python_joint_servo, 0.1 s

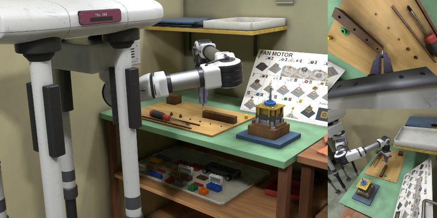R joints 53 97 -83 106 -81 95 0, 724 6 863, 0 0 -100, -81 59 0, 8. Torso joints 521. Base. Camera -696 -983 1309, 73 62 -27, 64 -77 -2
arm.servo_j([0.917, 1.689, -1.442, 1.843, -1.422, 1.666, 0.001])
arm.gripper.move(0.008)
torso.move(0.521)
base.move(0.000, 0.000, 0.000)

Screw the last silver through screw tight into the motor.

arm.servo_j([0.928, 1.723, -1.395, 1.823, -1.379, 1.703, -0.053])
arm.gripper.move(0.000)
